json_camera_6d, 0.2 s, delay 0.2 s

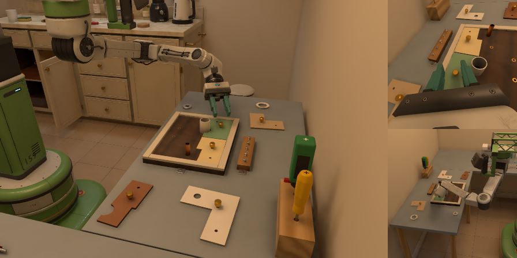R 103 -61 1099, 15 87 -46, -98 9 -16, 40. Base. Camera 560, 0 -88 -48
{"arm": {"position": [0.103, -0.061, 1.099], "rotation": [0.095, -0.482, -0.871, -0.983, 0.090, -0.158], "gripper": 0.040}, "base": [0.000, 0.000, 0.000]}

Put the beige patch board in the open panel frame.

{"arm": {"position": [0.135, -0.099, 1.100], "rotation": [0.316, -0.466, -0.826, -0.844, 0.260, -0.469], "gripper": 0.042}, "base": [0.000, 0.000, 0.000]}
